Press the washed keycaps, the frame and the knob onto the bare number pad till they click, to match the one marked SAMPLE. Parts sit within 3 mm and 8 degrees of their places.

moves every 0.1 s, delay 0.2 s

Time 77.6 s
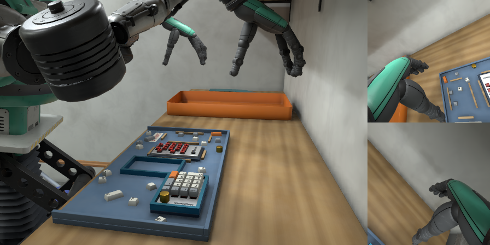C516 R539518409500600500600500509096t515488623i521606624m504606625r487607622l472604602e469504344 L500519501501600500400501490096t515512623i521394624m504394625r487393622l472396602e436515562

hold
B495501499
B483505496
B468509493
B456512491
B451513491
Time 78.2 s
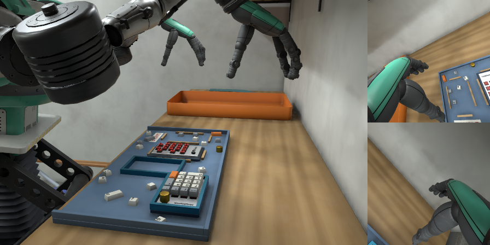C516 R536519408499600500600501509096t515488623i521606624m504606625r487607622l472604602e466504344 L497520501500600500400500491096t515512623i521394624m504394625r487393622l472396602e433515562

B453513491
B462511492
B477507495
hold
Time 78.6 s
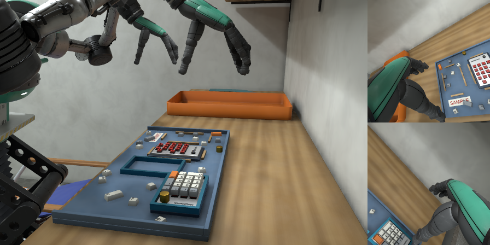C516 R512517409500600500600500506096t515488623i521606624m504606625r487607622l472604602e443504345 L475519503501600500400501494096t515512623i521394624m504394625r487393622l472396602e417515565

R506503499 L506502499
hold
hold
hold
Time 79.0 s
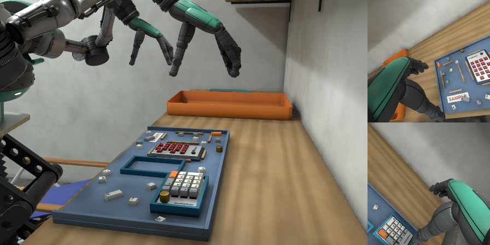C516 R510519409500600500600500505096t515488623i521606624m504606625r487607622l472604602e437504346 L474519503500600500400500494096t515512623i521394624m504394625r487393622l472396602e412515566

hold
hold
hold
hold
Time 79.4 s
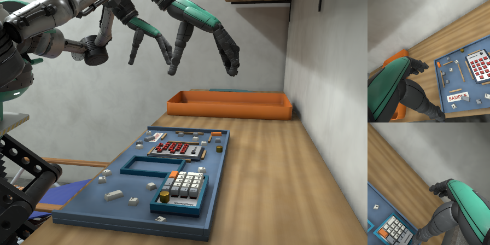C516 R509518409500600500600500505096t515488623i521606624m504606625r487607622l472604602e437504346 L473519503501600500400501494096t515512623i521394624m504394625r487393622l472396602e412515566

hold
hold
Li498500500m500512501r500507501l500501501
Li496500500m500543488r500533498l502518507
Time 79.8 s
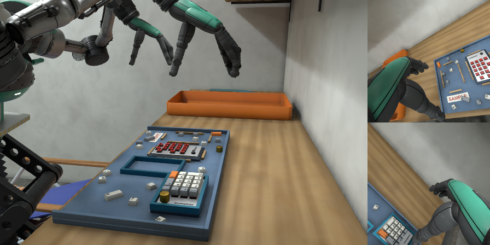C516 R509518409500600500600500505096t515488623i521606624m504606625r487607622l472604602e437504346 L473519503501600500400501494096t515512623i521394624m504394625r487393622l472396602e412515566

Li495500500m502558464r502561474l505549500
Lm502543455r502554453l507562474
Li498500500m502519466r504530452l505542454
Lr502507473l503514461
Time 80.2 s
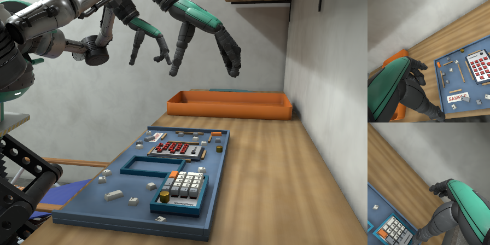C516 R509518409500600500600500505096t515488623i521606624m504606625r487607622l472604602e437504346 L473519503501600500400501494076t515512623i517395624m505447602r486445608l474433608e412515566

Lm500502493r500501491l501501483
Lm500500495r500500495l501500494
L500502500t500495501i500505501m500500497r500499496l500500496
L500505500t500490502i500510502
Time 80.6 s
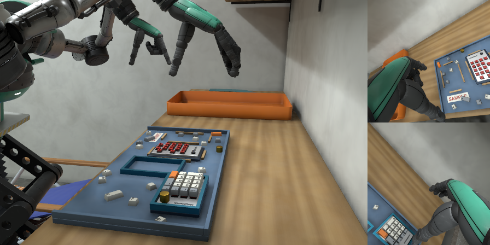C516 R509518409500600500600500505096t515488623i521606624m504606625r487607622l472604602e437504346 L473519503501600500400501494071t515512623i515395624m506457576r490460570l479461563e412515566

L501510500t500488501i500512501l500500499
L503516501500501500500t500487500i500513500
L506522501500502500500t500490500i500511500
L511526502500502500500t500489500i500512500
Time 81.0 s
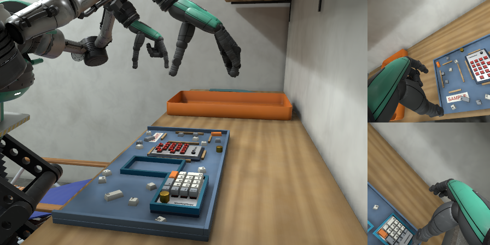C516 R509518409500600500600500505096t515488623i521606624m504606625r487607622l472604602e437504346 L474522503501600500400501494054t515501625i516407626m506456574r490460566l479461560e411515566

L515527503500503500500t500488500i500512500
L518526503500504499500t500489500i500512500
L521525504500505499500t500490500i500512500
L522524504500505500500t500491500i500505500
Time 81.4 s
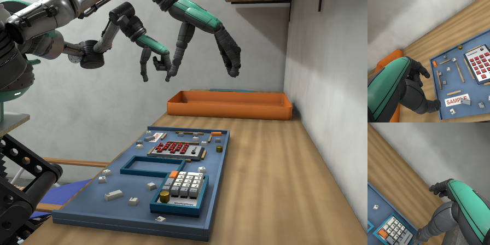C516 R509518409500600500600500505096t515488623i521606624m504606625r487607622l472604602e437504346 L479533504500600500400500498032t515487625i516422625m506456574r490460566l479461560e407519567

L523523504500505500500t500491500i500505500
L524522504500506499500t500493498i500510498m500500499r500500499l500500499
L524522504500506499500t500499500i499502500m501500500r499500500l501500500
L524521504499505499500t500497499i500503499
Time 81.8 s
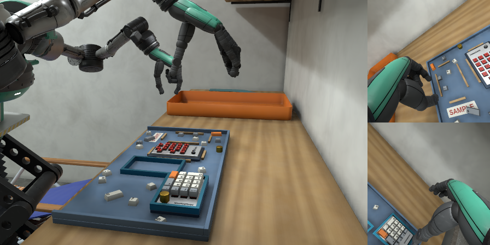C516 R509518409500600500600500505096t515488623i521606624m504606625r487607622l472604602e437504346 L489544506500600500400500506017t515476625i516431626m506457574r490460566l479461560e407522566

L523522504499505499500t501483495i502515495m500500498r500500498l500500498
L523524504500505499500t500501500i500500501m499500500r501500500l499500500
L521525504500505499500t501492498i501508498m499500499r500500499l500500499
L519526504500504499500t499508503i498490503m500500502r500500501l500500501
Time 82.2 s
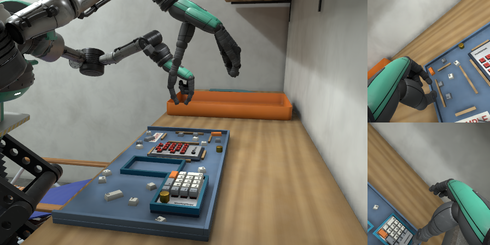C516 R509518409500600500600500505096t515488623i521606624m504606625r487607622l472604602e437504346 L499553508500600500401500514000t516465622i516443623m507457573r490460565l479461559e409526563

L516526503500503499500i499493501m500500501l501500501
L512526502500503499500r500500501
L508523501
L504520500
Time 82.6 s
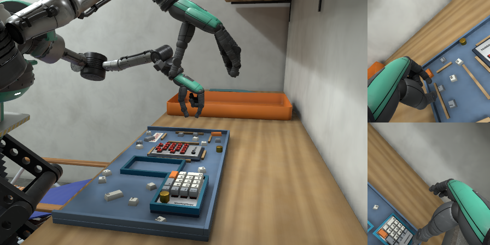C516 R509518409500600500600500505096t515488623i521606624m504606625r487607622l472604602e437504346 L507564509501600500402501520010t515471624i515435625m506457574r490460566l479461559e411530560

L502516500t500501500e500502499
L501512500500501500500
L501506500
L500503500
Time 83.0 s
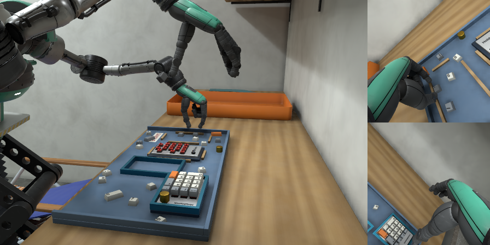C516 R509518409500600500600500505096t515488623i521606624m504606625r487607622l472604602e437504346 L509573509501600500402501521012t515473625i515434625m506457574r490460566l479461560e412532559

hold
hold
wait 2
L500504499
L501508499
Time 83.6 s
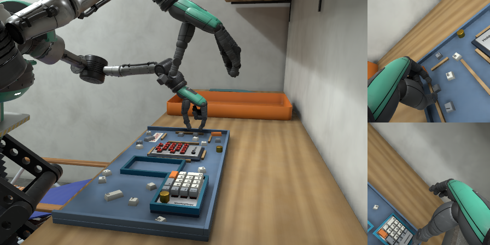C516 R509518409500600500600500505096t515488623i521606624m504606625r487607622l472604602e437504346 L509574509501600500403501522013t515473625i515434625m506457574r490460566l479461560e412532559

L501509499
L500508500t501496500i500502500
L499507500t500494500i500504500
L499504500i500504500
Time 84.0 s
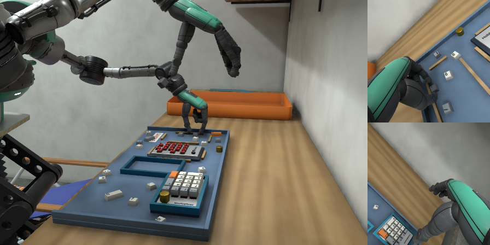C516 R509518409500600500600500505096t515488623i521606624m504606625r487607622l472604602e437504346 L510577509501600500403501522013t515473625i515434625m506457574r490460566l479461560e412533558

L500502500t500495500i500505500
Lt500495500i500505500
Lt500495500i500505500
Lt500497499i500503499
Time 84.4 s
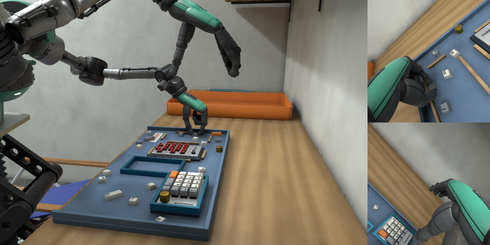C516 R509518409500600500600500505096t515488623i521606624m504606625r487607622l472604602e437504346 L510579509501600500402501522004t515467625i515438626m506457574r490460566l479461560e411534558

Lt501492497i501508497m500500498r500500498l500500498
Lt501487495i502513495m500500497r500500497
L500499500t501486495i502513495m500500497l501500497
L499496497t501485495i502513495m500500497r500500497
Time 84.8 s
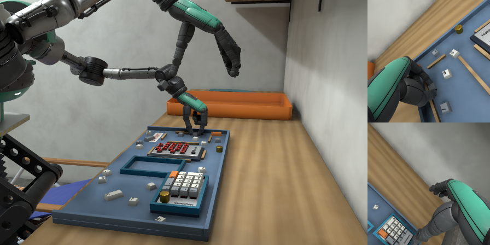C516 R509518409500600500600500505096t515488623i521606624m504606625r487607622l472604602e437504346 L510579509501600500403501522002t515465624i516440625m506456573r490460565l479461559e411534558

L498492492t502486495m500500497r500500497l501499497
L496488483m500500497r500500497
L494487474m500500497r500500497l500500498
L492486464500499500500m500500497r500500497l500500498
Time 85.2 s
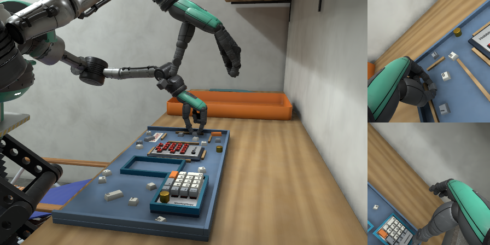C516 R509518409500600500600500505096t515488623i521606624m504606625r487607622l472604602e437504346 L509577507501600500402501522001t515465624i516441625m506456570r490460561l479460555e412534557

L491486456
L489486450500499500500m500500497r500499498l500499498
L488488448
L489489447500499500500e520505473
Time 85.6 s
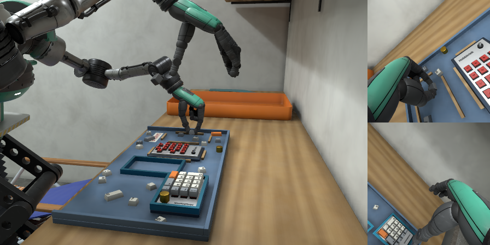C516 R509518409500600500600500505096t515488623i521606624m504606625r487607622l472604602e437504346 L506571491501600500402501521001t515465624i516440625m506456566r490460558l479460553e416536553

L488492447m500499498r499499499l500499499e520504471
L489495451500499500500e517504470
L490500458e513505472
L494504471r500499499
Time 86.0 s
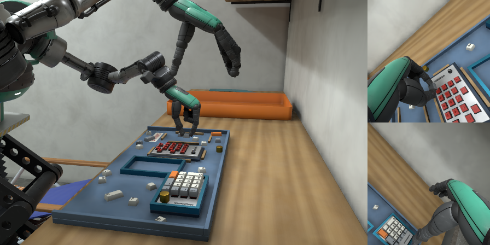C516 R509518409500600500600500505096t515488623i521606624m504606625r487607622l472604602e437504346 L501567468501600500402501520001t515465624i516440625m506455564r490459557l478459552e425538542

L496507484
L498505493
hold
L499500500
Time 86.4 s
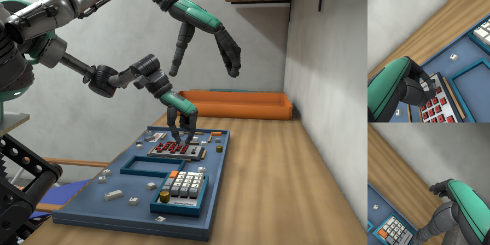C516 R509518409500600500600500505096t515488623i521606624m504606625r487607622l472604602e437504346 L499569457501600500402501519002t515465624i516440625m506455563r490458556l478459551e428540533

hold
hold
hold
L500503501500499500500
L500506501500498500500
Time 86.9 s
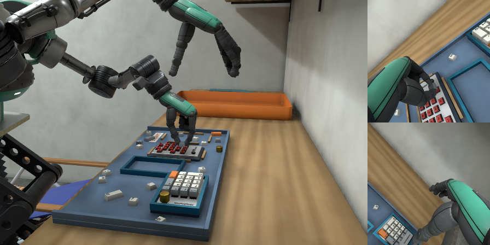C516 R509518409500600500600500505096t515488623i521606624m504606625r487607622l472604602e437504346 L499569457501600500402501519002t515465624i516440625m506455563r490458556l478459551e428541533

L499507501
L499507500t501490497i501510497r500499500
L500505500t500496499i500503499
L500503500t500501500i500499500r500501500
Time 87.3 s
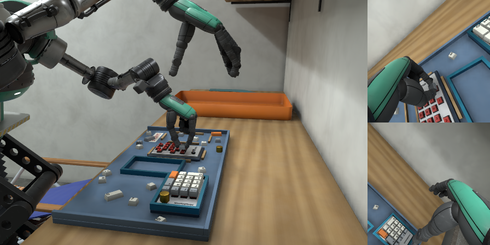C516 R509518409500600500600500505096t515488623i521606624m504606625r487607622l472604602e437504346 L499571457501600500402501517002t515465624i516440625m506455563r490458556l478459551e428541532

Lt500501500i500499500r500501500
Lt500502500i500499500
Lt500502500i500498500
Lt500507500i499494500m500500502r500500501l500501501
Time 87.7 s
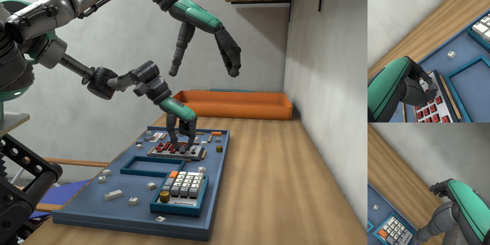C516 R509518409500600500600500505096t515488623i521606624m504606625r487607622l472604602e437504346 L499573457501600500402501517005t515467624i516438625m506455563r490458556l478459551e427542532

Lm500499504r500502503l501502503
Lm500501506r500501506l500502505
L500499500500500501500i500499500m500503506
L501494500500500502500m500501506r500500503l500500502
L500489500501500504500m500500505r500500502l501500502
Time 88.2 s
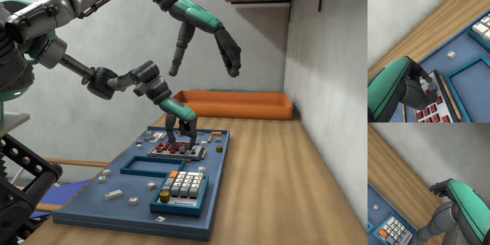C516 R509518409500600500600500505096t515488623i521606624m504606625r487607622l472604602e437504346 L499573457501600500402501517014t515473624i515432625m506455567r490460560l479461554e427542532

L495489502502500506500m500500502r500500502
L491493504502500507500m500500502r500500502
L489498504501500506500r500500502l500500502
L491501503500500504500r500500502
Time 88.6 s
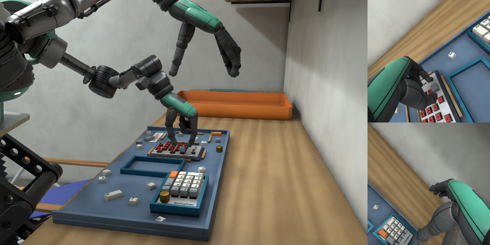C516 R509518409500600500600500505096t515488623i521606624m504606625r487607622l472604602e437504346 L498570458496600501402495517014t515474624i515432625m507457573r490460563l479461557e429540531

L495506502500500503500
L498510501
L499511500
L499512500
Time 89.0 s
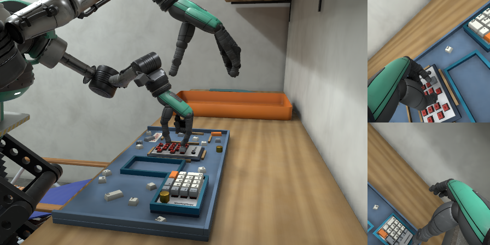C516 R509518409500600500600500505096t515488623i521606624m504606625r487607622l472604602e437504346 L494570459489599502402489517014t515474624i515432625m507457574r490460566l479461559e429540532

L499512500
Li500498501
L498510500501500502500
Li500496501
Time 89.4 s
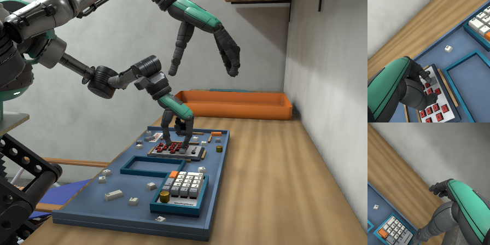C516 R509518409500600500600500505096t515488623i521606624m504606625r487607622l472604602e437504346 L495571459490600501402490517013t515474624i515434624m507457574r490460566l479461559e428541532

L497509500i500496501
L497501500t501495499i501501500
L498494502t501490498i501507499m500500497r500500497l500499498
L500492508500501501500t502486497i502513497l501500497
L501493517500501499500t500504501i499497501m500500501r500500501l500500501
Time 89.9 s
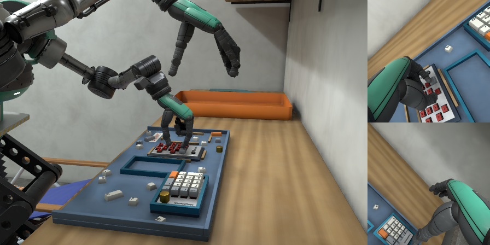C516 R509518409500600500600500505096t515488623i521606624m504606625r487607622l472604602e437504346 L494571459490599501402490517013t515473624i515433625m507457574r490460566l479461559e428541532

L501497531500503498500r500500502l500500502e489494527
L502499545500504497500l500500502
L503500553499504497500r500500501
L503502555499504497500
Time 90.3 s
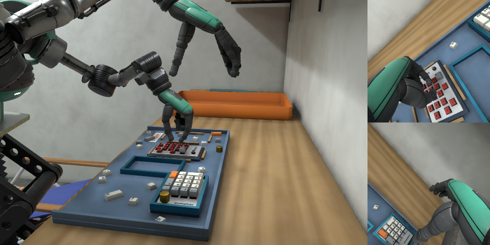C516 R509518409500600500600500505096t515488623i521606624m504606625r487607622l472604602e437504346 L495569466491600502402491519008t516470624i515436625m507457574r490460565l479461559e426540538

L504503556499504496500
L504504555499504496500
L503505549499503497500
L502506542499503497500
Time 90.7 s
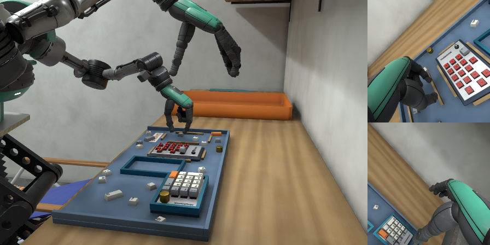C516 R509518409500600500600500505096t515488623i521606624m504606625r487607622l472604602e437504346 L496570489496600501403496525013t515473624i515433625m507457574r490460566l479461559e414536554

L501508530
L501508518500501499500
L501505508
hold
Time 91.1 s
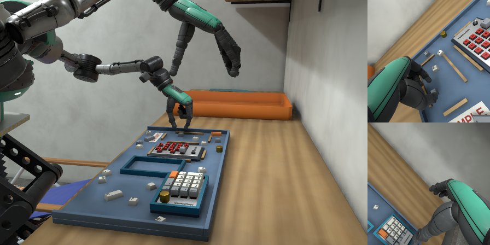C516 R509518409500600500600500505096t515488623i521606624m504606625r487607622l472604602e437504346 L497573507500600500404500530013t515473624i515433625m507457574r490460566l479461559e404531564

hold
hold
L500504499
L500508499
L500510499
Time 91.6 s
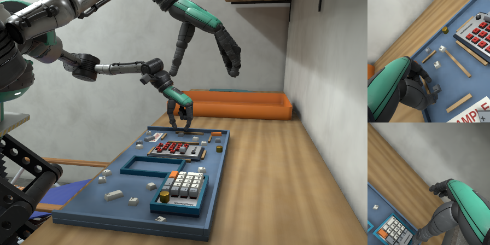C516 R509518409500600500600500505096t515488623i521606624m504606625r487607622l472604602e437504346 L497574509501600500405501530013t515473624i515433625m507457574r490460566l479461559e403531564

L500509500t500496500i500503500
L500507500t500494500i500505500
L499504500
Lt500495500i501505500
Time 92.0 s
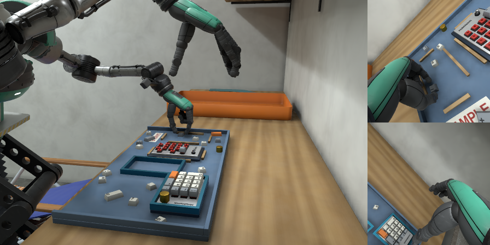C516 R509518409500600500600500505096t515488623i521606624m504606625r487607622l472604602e437504346 L497578509501600500405501530012t515473624i515434625m507457574r490460566l479461559e402532564

L500500500t500496500i501505500
Lt500496500i501505500
Lt500497499i500503499
Lt501491497i501508497m500500498r500500498l500500498
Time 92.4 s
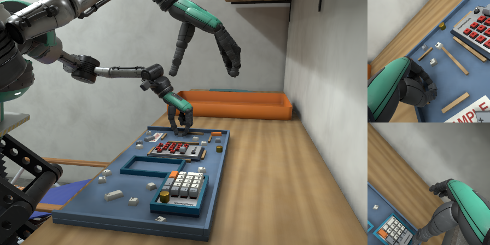C516 R509518409500600500600500505096t515488623i521606624m504606625r487607622l472604602e437504346 L497579509501600500405501530003t515467625i516439626m507457574r490460566l479461559e402533564

Lt501486495i502513495m500500497r500500497
L500499500500501500500m500500497l501500497
L500496497500503500500t501486495i502514495m500500497r500500497
L500493494500506500500m500500497r500500497l501499498e504495501
L500490486500513500500m500500497r500500497l501500498
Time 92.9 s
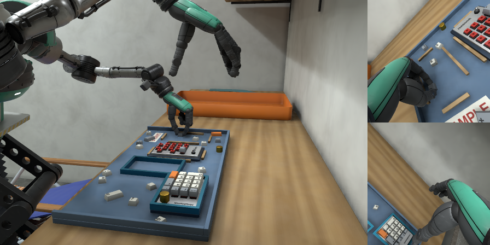C516 R509518409500600500600500505096t515488623i521606624m504606625r487607622l472604602e437504346 L497579509501600500405501530001t515465624i516441625m507456572r490460564l479461557e402532563

L502489479500521500500m500500497r500500497l500500498
L503489471499529500500
L503489465500535500500m500500497r500499497l500500498
L503489460500539500500
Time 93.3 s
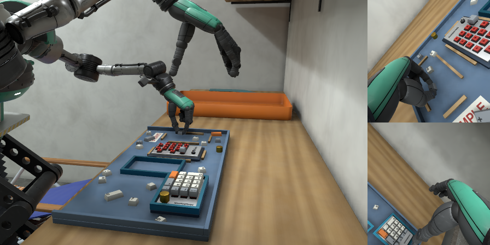C516 R509518409500600500600500505096t515488623i521606624m504606625r487607622l472604602e437504346 L497575503501600500412500548001t515465624i516441625m507456568r491460560l479460555e406531563

L503490457500541500500m500500497l500499498
L503492456500543500500m500500497r499499498
L503493457500543500500
L503495461499538500500m500499499r499499499l500499499
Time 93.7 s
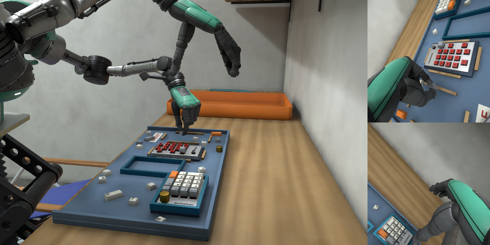C516 R509518409500600500600500505096t515488623i521606624m504606625r487607622l472604602e437504346 L499571487500600500451500587001t515465624i516441625m507456565r491459558l479460552e418533553

L502497467499532500500
L501499477500523499500
L500501486500515499500
L500501494500507500500
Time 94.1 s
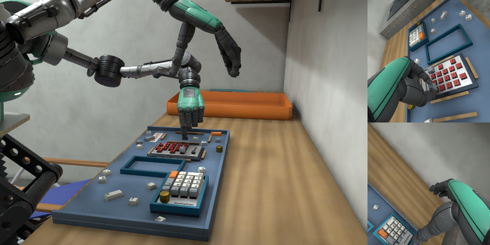C516 R509518409500600500600500505096t515488623i521606624m504606625r487607622l472604602e437504346 L500569470500600500506500600001t515465624i516441625m507455563r490458556l478459551e433531535

hold
L500500500
hold
hold
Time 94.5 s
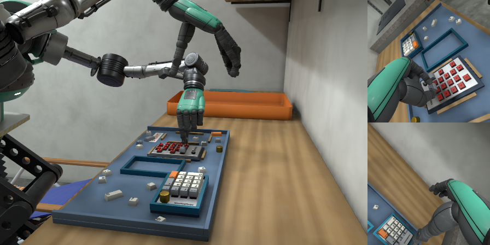C516 R509518409500600500600500505096t515488623i521606624m504606625r487607622l472604602e437504346 L501569466500600500519500598002t515465624i516441625m507455563r490458556l478459551e436530530

L500502501500499500500
L500505501
L499507501500499499500
L499508500t501490497i502511497r500499500
L499506500t500497499i500504499
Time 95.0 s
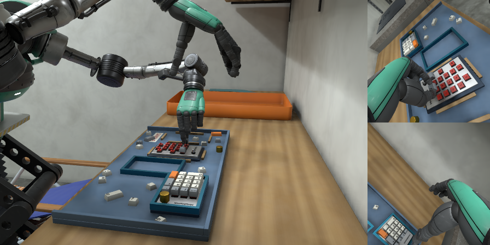C516 R509518409500600500600500505096t515488623i521606624m504606625r487607622l472604602e437504346 L501570467500600500518500598002t515465624i516441625m507455563r490458556l478459551e436531530

Lt500501500i500499500r500501500
L500500500t500501500r500501500
Lt500501500i500498500
Lt500502500i500498500
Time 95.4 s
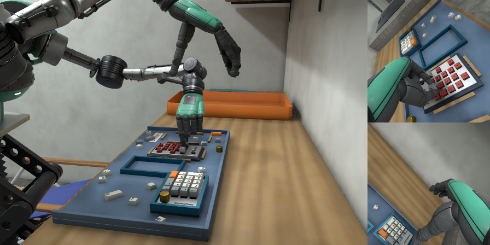C516 R509518409500600500600500505096t515488623i521606624m504606625r487607622l472604602e437504346 L500573467501600500518500598003t515466624i515440626m507455563r490458556l478459551e435532530

Lt500506500i499494500m500500502r500500501l500501501
Lt500508500m500499504r500502503l501502503
Lt500509500i500494500m499500505r500501506l501502505
Li500496500m499503505r500501504
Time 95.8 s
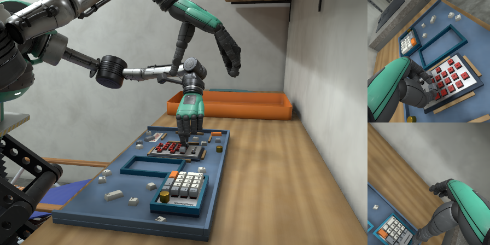C516 R509518409500600500600500505096t515488623i521606624m504606625r487607622l472604602e437504346 L501573467501600500518500598006t515468624i516438625m507455564r490459556l478459551e435532530

L500498499501500500500t500501501m500502505r500500503
L500492499503500500500t500499500i499500500m500500505r500500502l500500502
L501489502505500499500t500498500i500501500r500500502
L502491507507500499500m500500502r500500502l500500502
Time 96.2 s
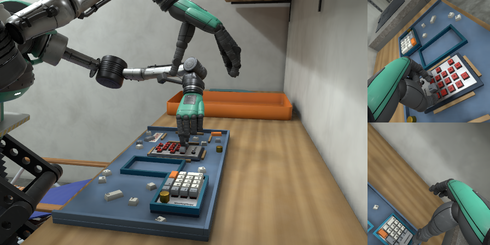C516 R509518409500600500600500505096t515488623i521606624m504606625r487607622l472604602e437504346 L501572466501600501518499598017t515476624i515431625m506457570r490460562l479461556e436532530

L503495511507500499500m500500502r500500502
L504499511505500499500m500500501r500500502l500500502
L503504508503500499500r500500502
L501508504502500500500
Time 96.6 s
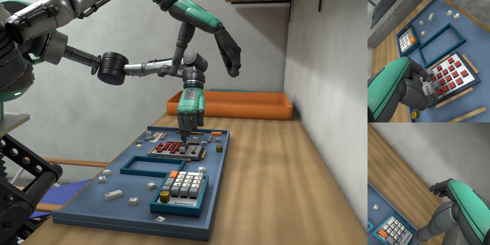C516 R509518409500600500600500505096t515488623i521606624m504606625r487607622l472604602e437504346 L501569469502600509518490598015t515474624i515432625m506457574r490460564l478461558e437528530

L500510501
L499511499
L499513501
Li499497501
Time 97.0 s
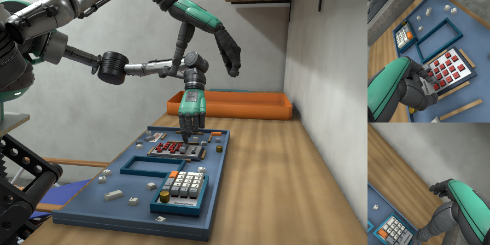C516 R509518409500600500600500505096t515488623i521606624m504606625r487607622l472604602e437504346 L502571471503599512518488598014t515474624i515433625m506457574r490460566l478461560e437528530

Li499496501
Li499495502
Li499494502
L500507503t500499500i500496501
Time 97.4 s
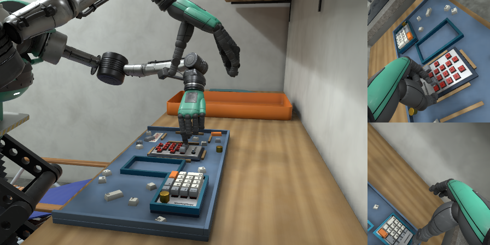C516 R509518409500600500600500505096t515488623i521606624m504606625r487607622l472604602e437504346 L502571470503599511518489598013t515474624i515436624m506457574r490460566l478461560e437529530

L501499503t500494499i500502500m500500499r500500499l501500499
L502493504501499500500t500488497i501508498m500500497r500500497l501500497e502493504
L506492507499498500500t501486497i502512497
L511495513497495500500t500504501i500495501m500500502r500500501l500500501
L519500521495491501500i499491502m500500502l500500502
